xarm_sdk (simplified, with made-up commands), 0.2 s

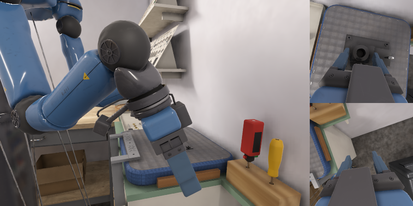R 549 -459 200, 42 4 -91, 10 -99 0, 64. L 559 49 133, 56 14 -82, 24 -97 0, 72. Base. Camera 491 -733 368, 3 98 -17, 100 -3 1
right.set_servo_cartesian([548.8, -459.2, 199.8, -180.0, -25.1, 6.0])
right.set_gripper_position(580)
left.set_servo_cartesian([559.2, 49.3, 132.6, -180.0, -35.1, 13.7])
left.set_gripper_position(653)
base.move(0.0, 0.0, 0.0)

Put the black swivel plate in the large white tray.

right.set_servo_cartesian([548.8, -458.8, 200.0, -180.0, -25.1, 6.0])
left.set_servo_cartesian([566.7, 52.0, 121.3, -180.1, -35.1, 13.7])
base.move(-0.1, 0.1, 0.0)
